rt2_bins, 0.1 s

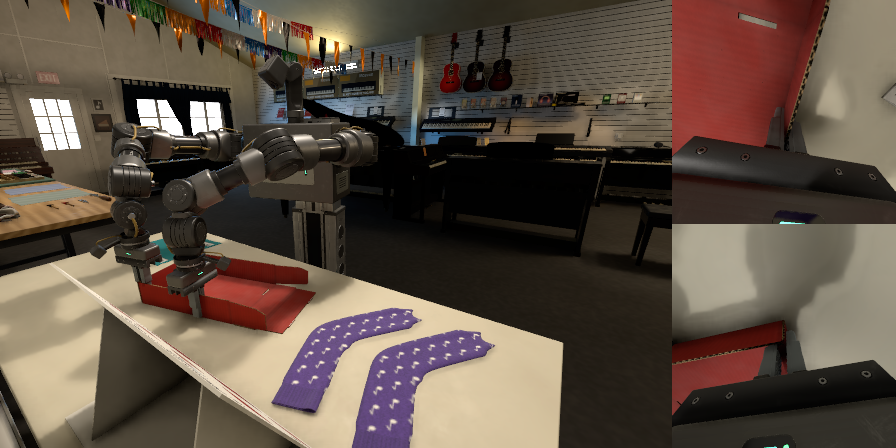R 596 -184 843, 1 0 -100, 4 -100 0, 9. L 603 10 817, 1 1 -100, 100 4 1, 3. Base. Camera 1098 591 1254, -88 -37 -30, -38 92 -2

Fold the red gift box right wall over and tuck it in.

0 128 128 128 128 128 128 238 128 128 128 128 128 128 200 128 128 128
